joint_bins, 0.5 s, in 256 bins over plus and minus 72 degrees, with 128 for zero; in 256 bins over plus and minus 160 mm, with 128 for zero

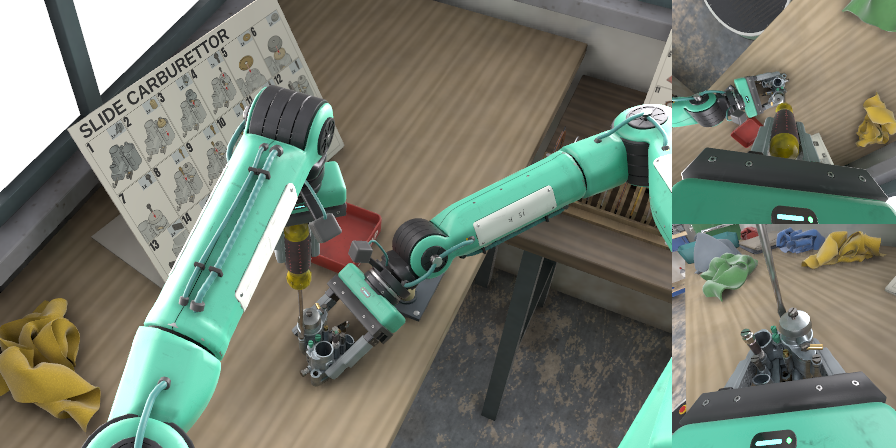R joints 73 52 -91 113 -80 20 -29, 561 -59 20, 26 85 -46, 96 -30 -1, 75. L joints 106 10 -81 82 102 -102 -144, 575 -44 256, 3 -2 -100, 62 78 0, 31. Torso joints 504. Base. Camera 139 433 1053, 40 -51 -76, -79 -61 -1

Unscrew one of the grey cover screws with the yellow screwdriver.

128 128 128 128 128 128 128 152 128 128 128 127 128 127 128 0 128 128 128 128
